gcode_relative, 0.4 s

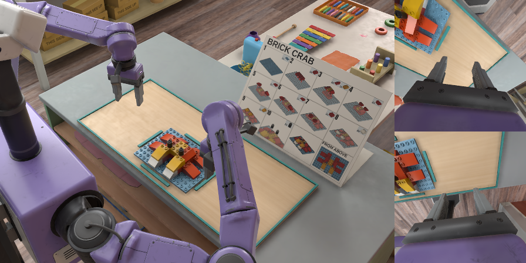R 411 -246 140, 0 0 -100, 11 -99 0, 60. L 422 175 141, 0 0 -100, -50 86 0, 60. Base. Camera -112 -772 1004, 47 55 -68, 76 -65 0

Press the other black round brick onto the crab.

T2 G91 G1 X-0.4 Y0.2 Z-0.1
